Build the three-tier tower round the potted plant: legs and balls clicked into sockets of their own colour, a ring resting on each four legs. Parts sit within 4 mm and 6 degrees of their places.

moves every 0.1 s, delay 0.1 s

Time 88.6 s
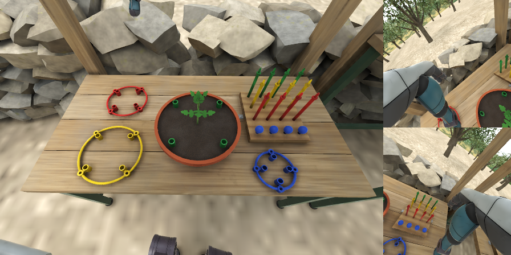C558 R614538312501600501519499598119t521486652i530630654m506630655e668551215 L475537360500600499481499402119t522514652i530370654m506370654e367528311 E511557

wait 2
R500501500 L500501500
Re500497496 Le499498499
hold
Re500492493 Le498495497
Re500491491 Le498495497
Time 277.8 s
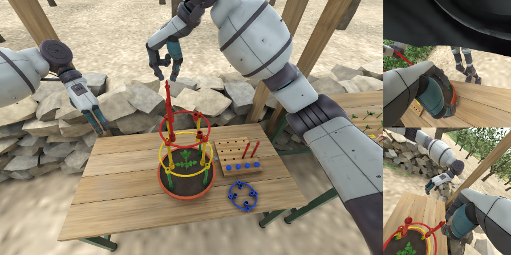C546 R483561370500600500403500525007t521539653i524578655m509553590e588576327 L409610355501600498423502563056t522481653i533404654m509404654e343554279 E503546

R535481508m500501502
R546497511m500501502
R552510512m500501501
R552524512
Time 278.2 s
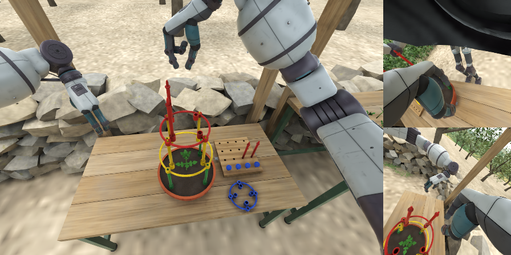C546 R500558374500600500403500525007t521538653i524578655m509554593e599575324 L409610355501600497423502563056t522481653i533404654m509404654e343554279 E503546

R548531510
R543537509
R541539509
R538543508
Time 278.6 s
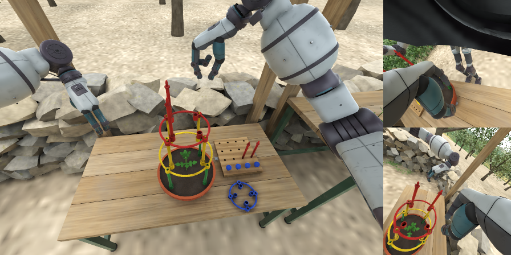C546 R519572378500600500403499525007t521538653i524578655m509554593e612584315 L409610355501600498423502563056t522481653i533404654m509404654e343554279 E503546

R537545508
R535547507
R534547507
R532549506
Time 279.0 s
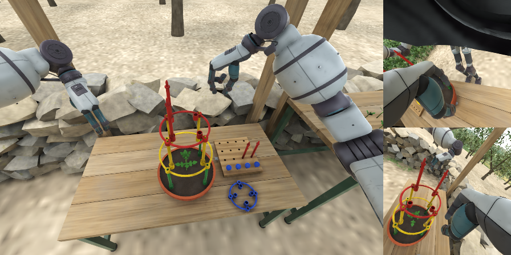C546 R533591381500600500403500525007t521538653i524578655m509554593e621593304 L409610355501600498423502563056t522481653i533404654m509404654e343554279 E503546

R531549506
R530549506
R529549506
R529550506e513513478
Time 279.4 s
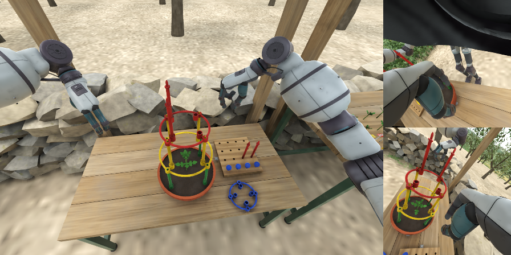C546 R546611383500600500403500525007t521538653i524578655m509554593e627601294 L409610355501600498423502563056t522481653i533404654m509404654e343554279 E503546

R529551506
R530551506
R529551505
R529549506
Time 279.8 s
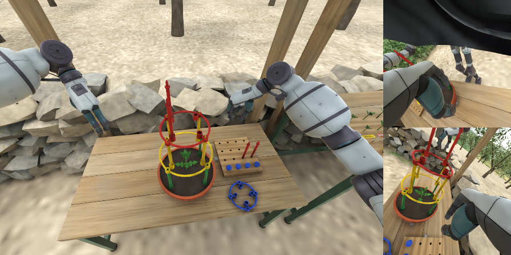C546 R558632386500600500403500525007t521538653i524578655m509554593e631606286 L409611355501600497423502563056t522481653i533404654m509404654e343554279 E503546

R529549506
R530549506
R531550506
R532548507
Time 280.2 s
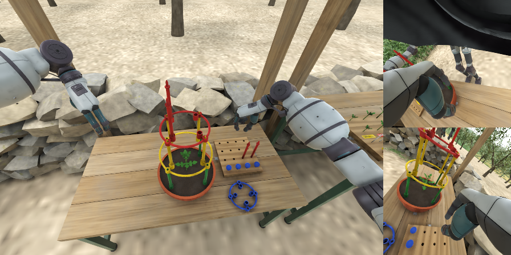C546 R571652388500600500403500525007t521538653i524578655m509554593e631611281 L409610355501600498423502563056t522481653i533404654m509404654e343554279 E503546

R532547507
R531542507
R528536506
R521525504
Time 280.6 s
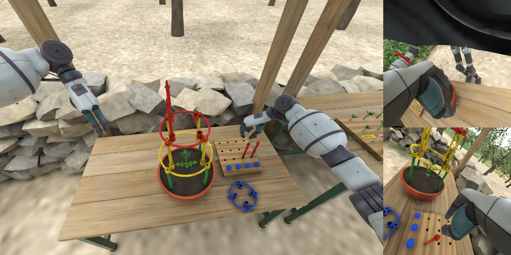C546 R583670391500600500403500525007t521538653i524578655m509554593e629614280 L409610355501600497423502563056t522481653i533404654m509404654e343554279 E503546

R513515503
R506506502
hold
R500500500
